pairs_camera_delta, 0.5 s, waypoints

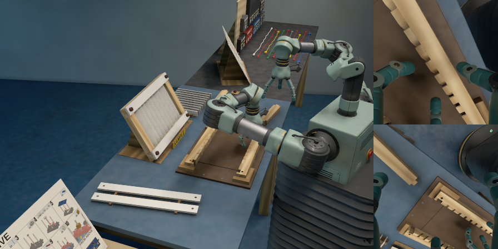R 443 -148 1976, 1 87 50, -25 48 -84, 142, tips 0 -82 147, 71 41 147, -71 41 147. L 288 73 1851, 4 85 53, 93 17 -33, 68, tips 0 42 147, 37 -21 146, -36 -21 146. Base. Camera 1886, 0 -87 -50

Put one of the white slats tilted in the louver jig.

R: position x=-1 y=+0 z=-1 rotation rx=+0.0 ry=+0.0 rz=+0.0 | L: position x=+0 y=-1 z=-2 rotation rx=-0.1 ry=+0.0 rz=+0.0 thumb thumb_x=+0 thumb_y=-1 thumb_z=+0 index index_x=+0 index_y=+0 index_z=+0 middle middle_x=+0 middle_y=+0 middle_z=+0 | base forward=+1 left=-4 turn_left=+0.6
